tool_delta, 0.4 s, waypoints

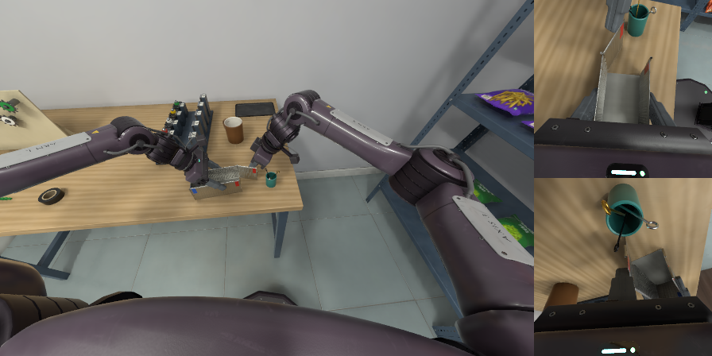R -50 470 441, -47 87 15, -30 0 -95, 0. L -161 488 392, 60 79 13, 22 0 -98, 70. Base. Head 7 51. Camera 542, 0 78 63, 100 0 0

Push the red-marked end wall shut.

R499533501500500500500 L500500500500500500490 B500500500
